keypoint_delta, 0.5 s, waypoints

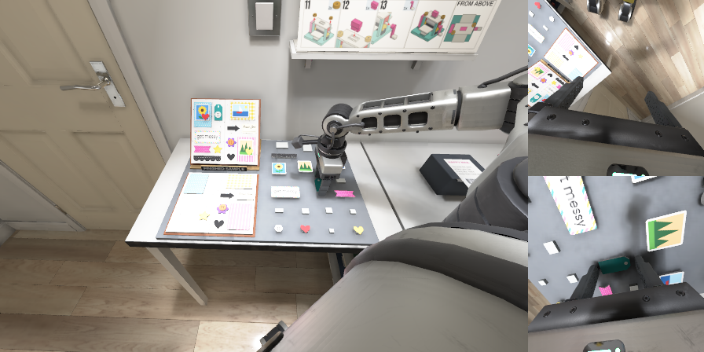R 170 453 409, 0 100 0, 3 0 100, 65. L -290 58 142, 0 100 0, -82 0 -57, 110. Base. Head -35 46. Camera 1286, 0 72 69, 100 0 0

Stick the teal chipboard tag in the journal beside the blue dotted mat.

R500500500501500519499500480 B500500500
